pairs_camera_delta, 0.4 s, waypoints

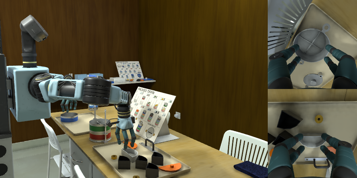R -39 260 1176, 5 98 19, -49 -14 86, 45, tips 19 -31 131, 19 30 131, -19 30 131, -19 -30 131. L -472 148 1792, -1 99 16, 41 -14 90, 66, tips 19 41 131, 19 -41 131, -19 -41 131, -19 41 131. Base. Camera 524, 1 -99 -16

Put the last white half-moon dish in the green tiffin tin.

R: position x=+0 y=+6 z=+1 rotation rx=+0.1 ry=+0.0 rz=-0.2 grip=+7 thumb thumb_x=+0 thumb_y=-5 thumb_z=+0 index index_x=+0 index_y=+5 index_z=+0 middle middle_x=+0 middle_y=+5 middle_z=+0 ring ring_x=+0 ring_y=-5 ring_z=+0 | L: position x=+0 y=+0 z=+0 grip=+1 thumb thumb_x=+0 thumb_y=+0 thumb_z=+0 index index_x=+0 index_y=+0 index_z=+0 middle middle_x=+0 middle_y=+0 middle_z=+0 ring ring_x=+0 ring_y=+1 ring_z=+0 | base forward=+0 left=+0 turn_left=+0.0
